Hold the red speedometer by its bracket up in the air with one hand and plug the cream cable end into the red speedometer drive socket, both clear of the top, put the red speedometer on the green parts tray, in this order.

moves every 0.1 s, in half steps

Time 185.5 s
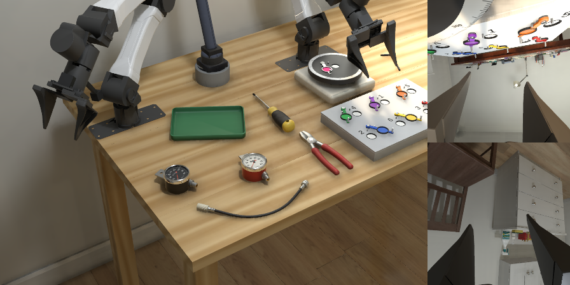C537 R406705530462565434592522468075 L605706592539544419590465525075

R500500500500500500461 L500500500500500500475
R515490492504494501500 L488490490501500503500
R536476480510482503500 L471474472502500507500
R566458464518468503500 L442458451504498514500
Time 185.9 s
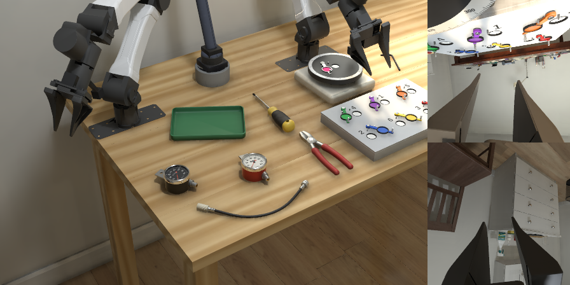C537 R410703528465567434594524475036 L602703590538546420591467524050

R591450451524456503500 L416448434507498519500
R610454442532446506500 L395450421512498523500
R618468436536442505500 L383454411516498524500
R622484437540440506500 L376464407517498526500
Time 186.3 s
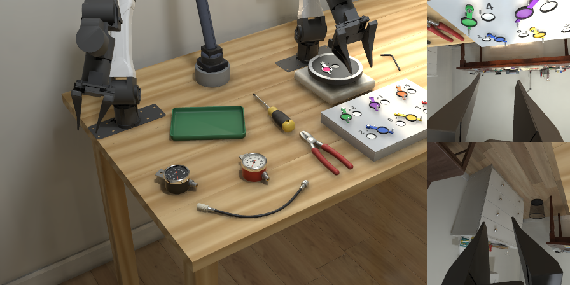C537 R425696519481576438596527505036 L587696578533554423594476524050

R622494437539440508500 L372476406518498524500
R622506437541440509500 L369490411519498525500
R623518436541442509500 L365504416522496524500
R624534438541444509500 L366516420522496524500
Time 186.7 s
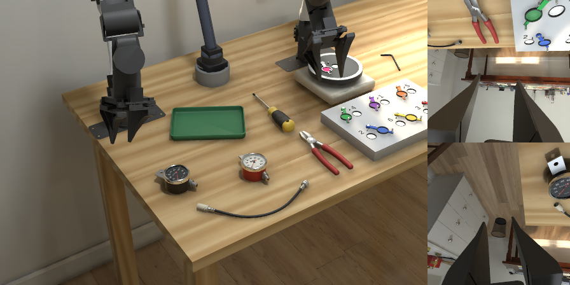C537 R448697506498590456585525547036 L562693561524568431597490523050

R627546443539446508500 L367526421523496522500
R626558451539448510500 L371538424521496519500
R622568458539448510500 L368550427522494515500
R617578467539450510500 L368562434522494515500
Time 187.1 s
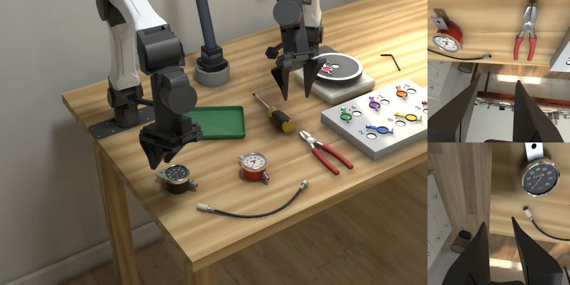C537 R469706497504597478565515575036 L540699547517578440597498525050

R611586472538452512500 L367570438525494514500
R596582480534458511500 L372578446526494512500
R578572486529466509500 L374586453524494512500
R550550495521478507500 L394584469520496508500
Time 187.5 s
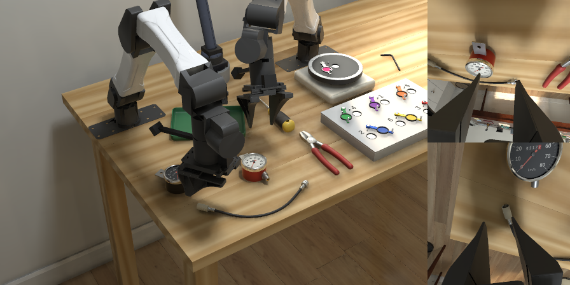C537 R485719493501600497545502589036 L518711538512586451596503528050

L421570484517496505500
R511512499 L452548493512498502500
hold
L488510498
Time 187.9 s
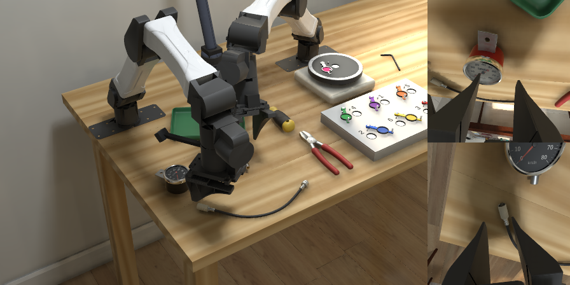C537 R486721493500600499543500590036 L511718536512589456596502529050

R504502501
hold
hold
L494504505
L485490514
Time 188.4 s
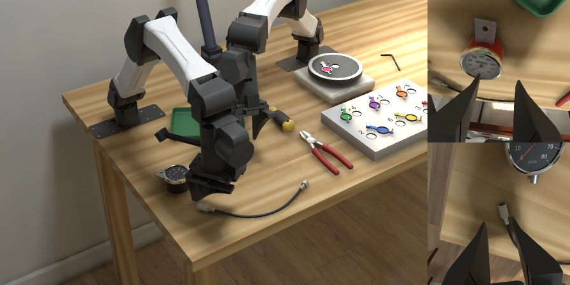C537 R487721493500600499543500590036 L510718536512589456596502530050

L473480527502498501500
L454486546504496499500
L442502557505494497500
L446518552506494495500
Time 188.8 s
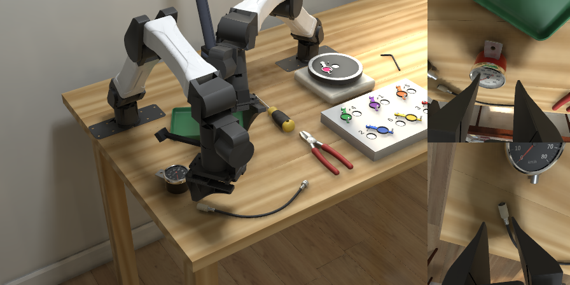C537 R487721493500600499543500590036 L504717543513590459595500531050

L461528538506496495500
L479526521
L490522512505498497500
hold
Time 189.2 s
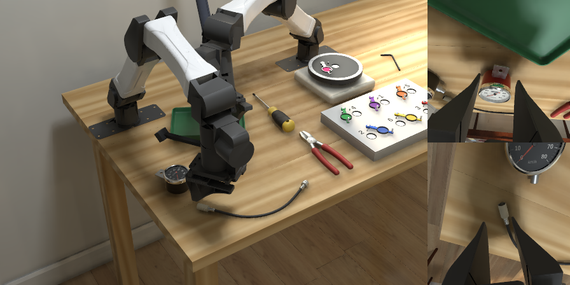C537 R487721493500600499543501590036 L499720547515591461594499533050

hold
R507522504501496503500 L504522499
R511540505501492503500 L511536493503498497500
R512556508501492503500 L511552491
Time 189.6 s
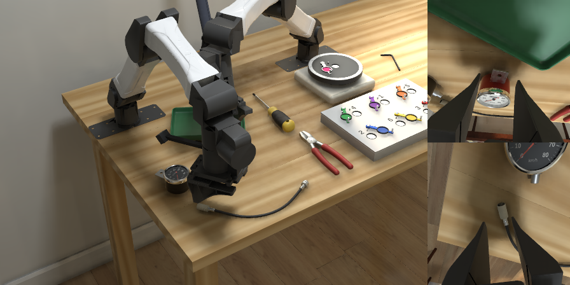C537 R487722493500600499542501591036 L499722547515591462594498533050

R508562509501492503500 L512554489
R504554508 L511546491
R501540504 L507536492
R501524503
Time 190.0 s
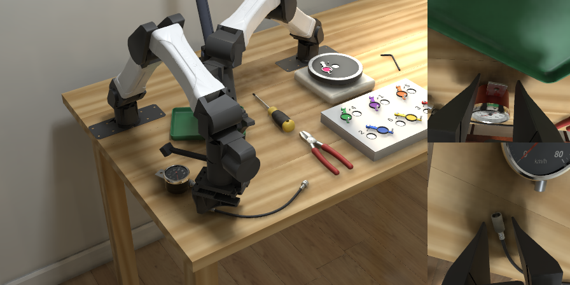C537 R489732494499600500539501592036 L500729545516591463594497534050

hold
R499508502
hold
R499506504501498503464 L506512502501500498460
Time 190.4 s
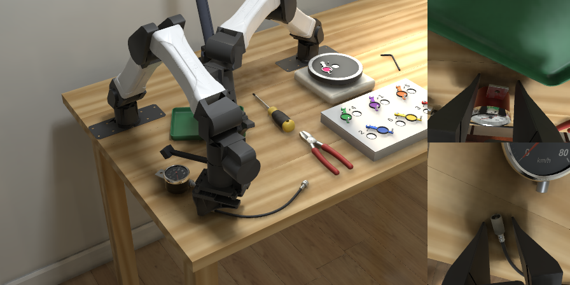C537 R489733494500600499538501592036 L500730545516591462594497534050

L506512502501500498460
L506510500503500497460
L506512502503500497474
hold
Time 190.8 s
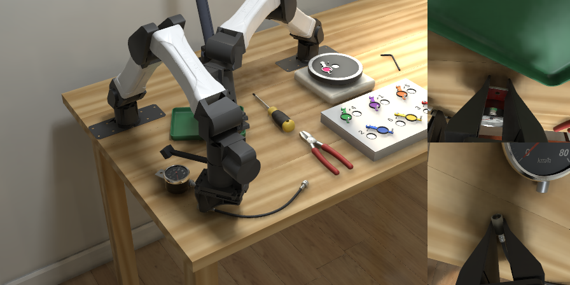C537 R489733494499600499538501592013 L500730545516591462594497534024

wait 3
R497488501 L506504502503500499500
R494466505500502500500 L506498502501500498500
R496438520504514499500 L504488501500500500500
R495418536509528497500 L504476499498500499500
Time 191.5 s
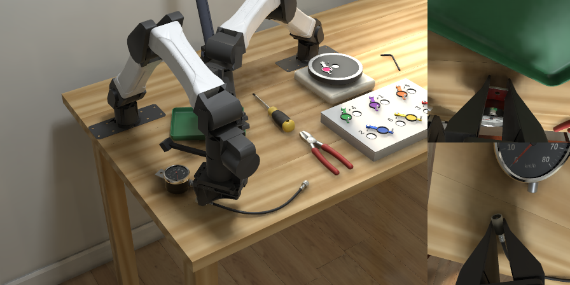C537 R488727496499600502542499591013 L500730545516591462594497534024

R498414547518544495500 L504464499496500501500
R501424551523556494500 L504452495
R504438547525562493500 L499438496492500504500
R507448544524566491500 L495428496490502505500
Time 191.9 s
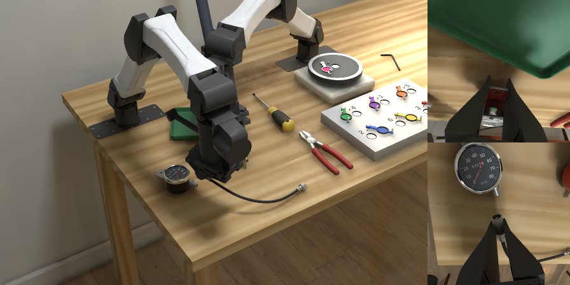C537 R488716505504599516568486572013 L501726546517591463594497534024

R513458538524566489500 L487426500486506506500
R519468533524566489500 L480432504483512507500
R517476533526566489500 L473438513481516507500
R511478537530564492500 L469444518481518509500
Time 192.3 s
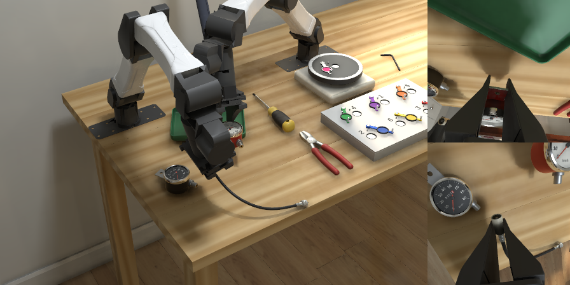C537 R490712511518595527589473537013 L498717548511589456596502527024

R505482545535562496500 L469446520481520509500
R504486549540560498500 L469444518479520508500
R502488555544558501500 L467442517479520508500
R501488557545556504500 L466442517478520510500
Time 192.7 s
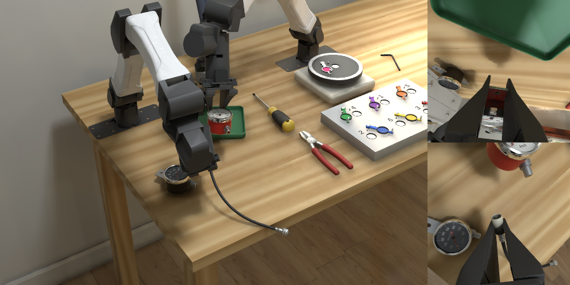C537 R491710519530587540595469497013 L493711552502585448599507516024

R503488558546554506500 L466440517478518510500
R504492556546554506500 L466440515478518510500
R506502548544556505500 L465440518478520510500
R508512540541558504500 L465442518478520510500
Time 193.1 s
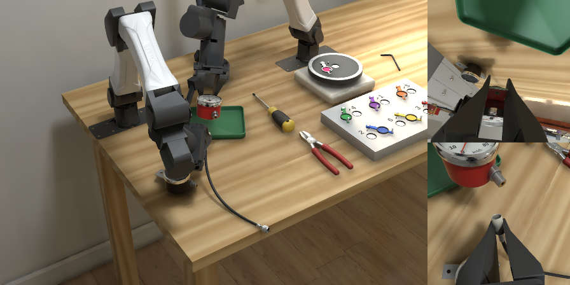C537 R492710528542576550589478460013 L488704556493580441599512504024

R509518532536550505500 L469446518481516509500
R507518525528540505500 L477454514482512509500
R506512514518524502500 L484464505
hold
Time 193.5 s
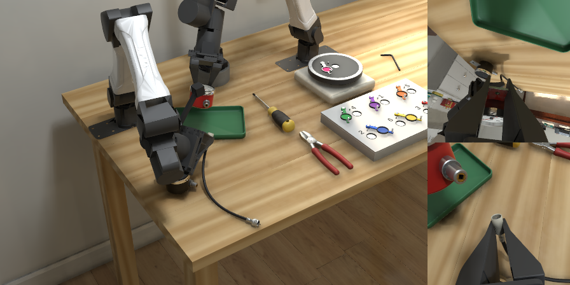C537 R493714532551569552579487440013 L485701560487577437599514497024

hold
L494474494
hold
hold
hold
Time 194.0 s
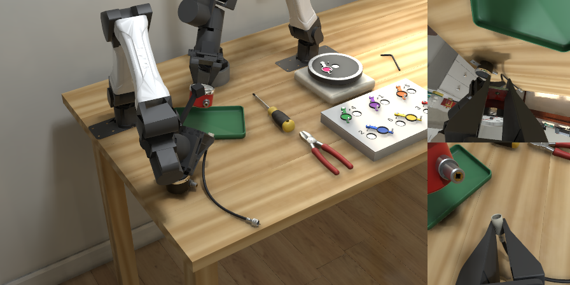C537 R493714532551569552578487439013 L485700560487577437599514497024

hold
hold
hold
hold
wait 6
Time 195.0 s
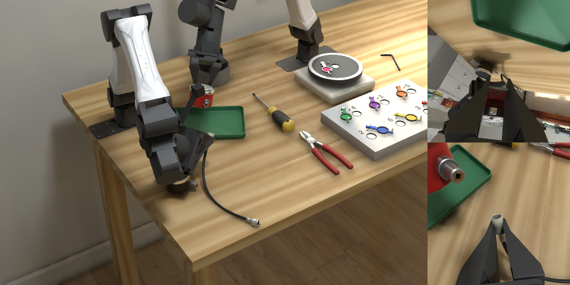C537 R493714532551569552578487439013 L485700560487577437599514497024

hold
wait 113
R501498498490498497500 L496480486493500508500
R502498494479492493500 L496486480495500509500
R502500486466486489500 L495490475496500511500
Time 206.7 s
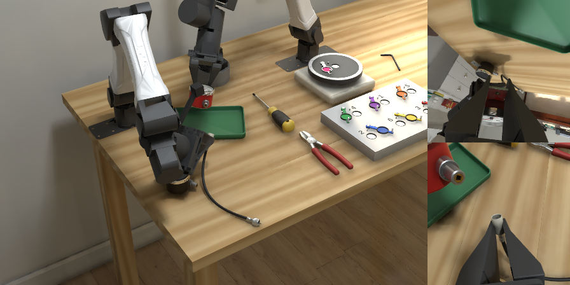C537 R493713531552570549579483441013 L485701559486577438599515496024

R507500479454482486500 L499496468498496514500
R510500474448478486500 L503502463498496514500
R514498469444478485500 L504508461500494515500
R515494465444478485500 L503510463500494515500
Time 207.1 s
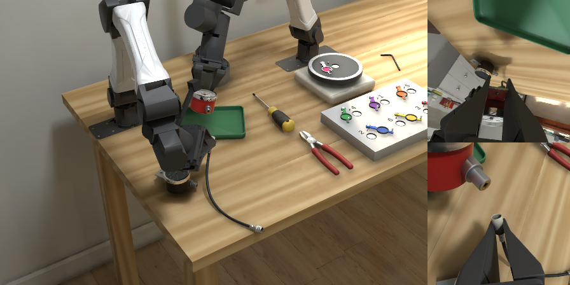C537 R494714527552578534583463458013 L486703555483577439598521499024

R516490463444478485500 L503510463500494515500
R516484461443478487500 L506508462500496515500
R516480461443478487500 L508506461500496515500
R519474460443478487500 L508506461500496515500
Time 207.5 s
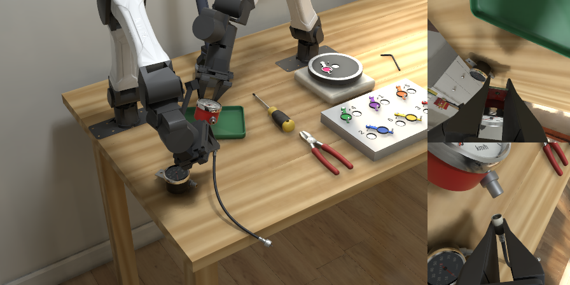C537 R497712521556582515583447484013 L488707551480578441596527502024

R521468458443478487500 L507508463500494515500
R520468462451482489500 L506508466498496512500
R518472470459486491500 L503504470496496511500
R512482489473490494500 L501498477
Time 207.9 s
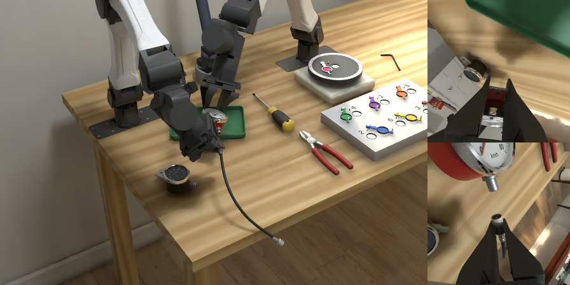C537 R500707515560580498580441509013 L490710547477579443595531505024

R508492507 L497492482
R505498518
R503498518
R500496513
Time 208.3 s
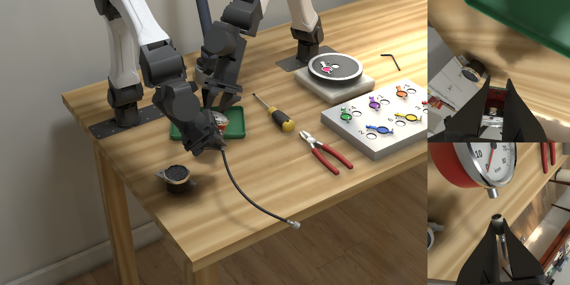C537 R501707517560580495579441514013 L491711546477579443595532505024

R501496504
hold
hold
hold
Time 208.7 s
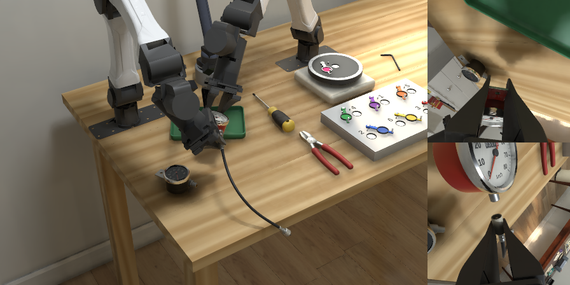C537 R500707517560580495579441514013 L491711546477579443595532505024

hold
hold
hold
hold
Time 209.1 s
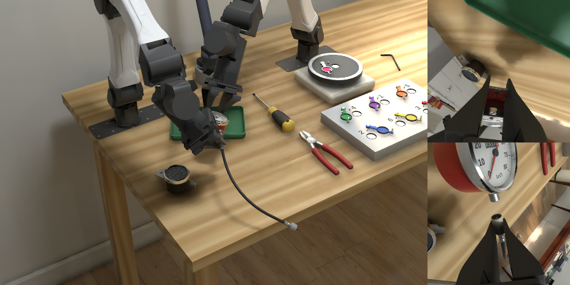C537 R500707517560580495579441514013 L491711546477579443595532505024

hold
hold
hold
hold
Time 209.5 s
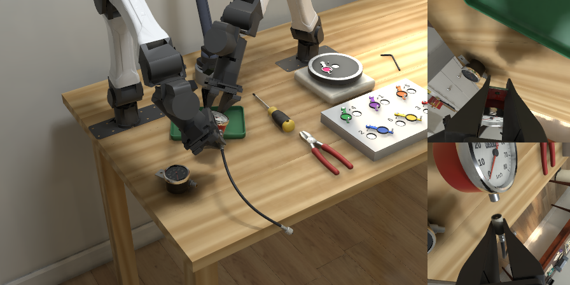C537 R500707517560580495579441514013 L491711546477579443595532505024

hold
hold
hold
hold
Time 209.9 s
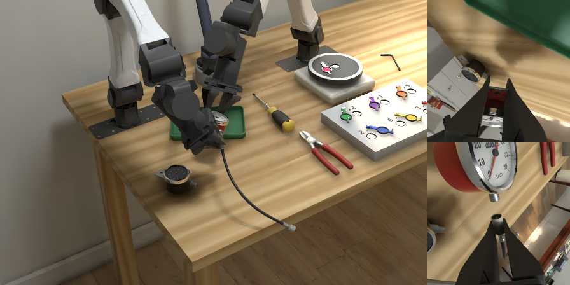C537 R500707517560580495579441514013 L491711546477579443595532505024

hold
hold
hold
hold
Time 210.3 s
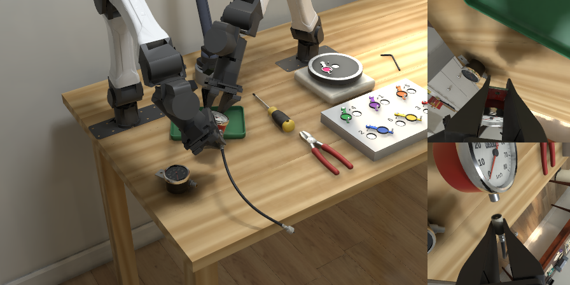C537 R500707517560580495579441514013 L491711546477579443595532505024

hold
hold
hold
hold
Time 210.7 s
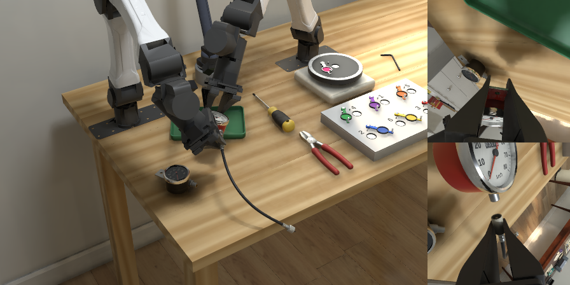C537 R500707517560580495579441514013 L491711546477579443595532505024

hold
hold
hold
hold
